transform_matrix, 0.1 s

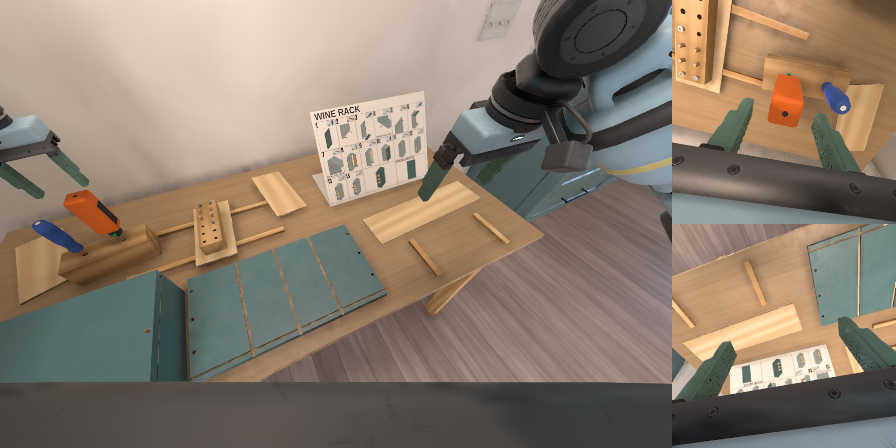R 468 -196 327, 16 6 -98, -35 94 0, 110. L 535 562 266, 1 0 -100, -49 87 -1, 64. Base. Head 0 50. Camera 184 0 564, 64 0 -77, 0 -100 0
right matrix: -0.923 -0.349 0.160 0.468 -0.343 0.937 0.064 -0.196 -0.173 0.004 -0.985 0.327; gripper: 0.110
left matrix: -0.871 -0.492 0.007 0.535 -0.492 0.871 -0.002 0.562 -0.005 -0.005 -1.000 0.266; gripper: 0.064
base: 0.000 0.000 0.000
head: 0.001 0.873

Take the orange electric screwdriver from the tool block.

right matrix: -0.923 -0.349 0.160 0.468 -0.343 0.937 0.065 -0.196 -0.172 0.005 -0.985 0.327
left matrix: -0.867 -0.498 0.008 0.538 -0.498 0.867 0.001 0.573 -0.008 -0.004 -1.000 0.263
